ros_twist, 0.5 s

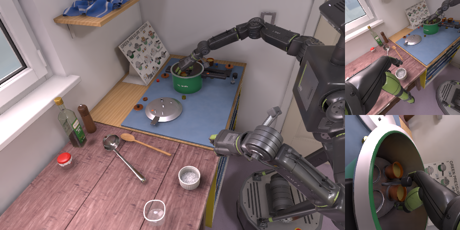R 662 -416 67, 18 -35 -92, 88 47 0, 52, tips 15 13 124, 24 81 125, 6 80 125, -10 43 56, -22 42 51. L 404 351 281, -17 -30 -94, -86 50 -1, 96, tips 15 12 123, 23 -106 124, 6 -106 125, -10 -40 66, -21 -39 60. Base. Camera 474 849 877, 17 -72 -67, -98 -16 -7

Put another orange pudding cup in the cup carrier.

right_twist: {linear: {x: -0.003, y: -0.003, z: 0.121}, angular: {x: 0.00, y: 0.00, z: -0.03}}
right_gripper: {position: 0.056}
right_thumb: {thumb_x: 0.000, thumb_y: 0.000, thumb_z: 0.000}
right_index: {index_x: 0.000, index_y: 0.000, index_z: 0.000}
right_middle: {middle_x: 0.000, middle_y: 0.002, middle_z: 0.000}
right_ring: {ring_x: 0.000, ring_y: -0.003, ring_z: 0.013}
right_little: {little_x: -0.001, little_y: -0.003, little_z: 0.009}
left_twist: {linear: {x: 0.000, y: 0.000, z: 0.000}, angular: {x: 0.00, y: 0.00, z: 0.00}}
left_gripper: {position: 0.096}
left_thumb: {thumb_x: 0.000, thumb_y: 0.000, thumb_z: 0.000}
left_index: {index_x: 0.000, index_y: 0.000, index_z: 0.000}
left_middle: {middle_x: 0.000, middle_y: 0.000, middle_z: 0.000}
left_ring: {ring_x: 0.000, ring_y: 0.000, ring_z: 0.000}
left_little: {little_x: 0.000, little_y: 0.000, little_z: 0.000}
cmd_vel: {linear: {x: 0.000, y: 0.000}, angular: {z: 0.000}}
